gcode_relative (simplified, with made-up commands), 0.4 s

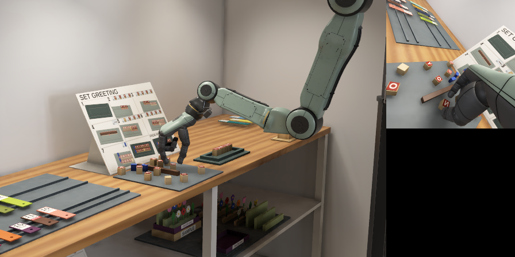R 601 -197 899, 0 0 -100, 100 1 0, 14, tips 19 33 149, 21 80 150, 8 53 89, -13 49 80. Base. Camera 586 1801 1419, -3 -98 -20, -100 2 1

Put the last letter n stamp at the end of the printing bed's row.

G91 G1 X-0.1 Y-0.4 Z-11.2 A0.0 B0.0 C0.0 S7.4
M100 (thumb) -0.1 6.1 0.0
M100 (index) 0.1 -4.6 0.1
